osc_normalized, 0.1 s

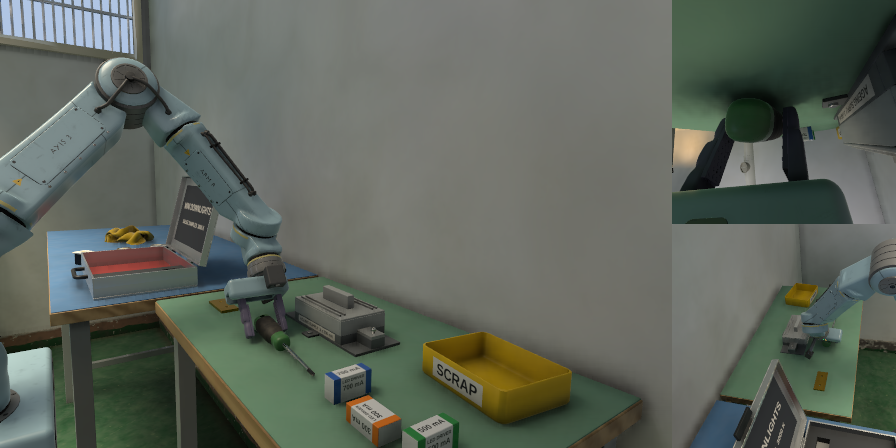R 510 -94 19, -4 -58 -82, 100 -8 1, 47. Base. Camera 192 -733 278, 56 82 -12, 83 -56 1

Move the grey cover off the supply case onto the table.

[0.011, 0.002, 0.140, 0.000, 0.000, 0.000, -0.30, 0.000, 0.000, 0.000]
